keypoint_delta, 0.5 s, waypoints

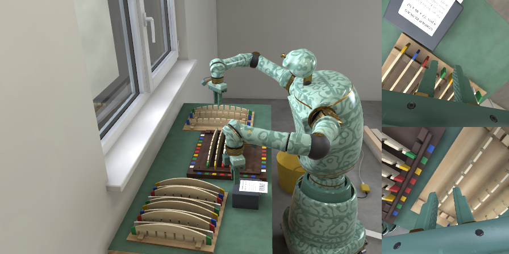R 104 820 1914, -2 100 -1, -58 0 81, 25. L 124 835 1182, 1 100 -1, 20 -1 -98, 25. Base. Camera 1001, -3 45 89, 100 6 0

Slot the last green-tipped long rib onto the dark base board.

R530493678476500495528500512 L500500500
